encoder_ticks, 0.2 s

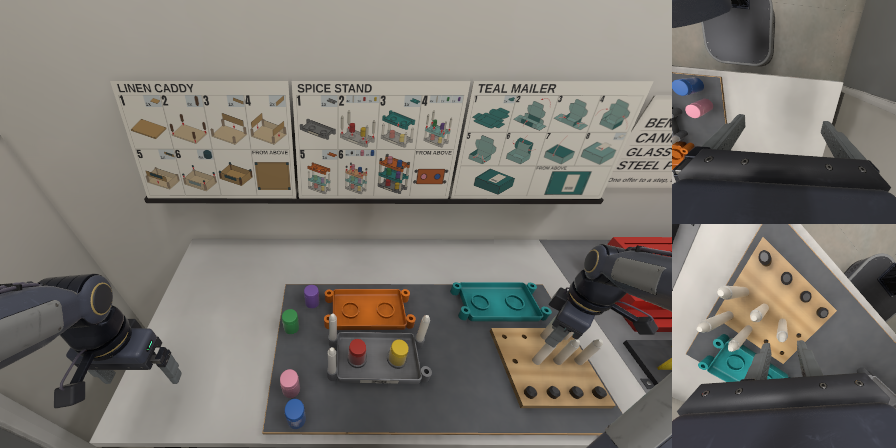R joints 39 28 6 90 -24 53 -66, 418 -487 149, 0 1 -100, -71 71 0, 37. L joints -9 -1 -30 124 -25 52 -7, 298 347 218, 0 0 -100, 0 100 0, 110. Torso joints 585. Base. Head 0 41. Camera 56 -1 787, 75 0 -66, 0 -100 0
2492,2370,2112,3068,1778,2651,1292,37,1947,2035,1704,3461,1767,2639,1970,110,585,0,0,2048,2049,2515

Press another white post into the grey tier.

2501,2374,2111,3059,1779,2651,1281,37,1947,2035,1704,3461,1767,2639,1971,110,585,0,0,2048,2047,2516
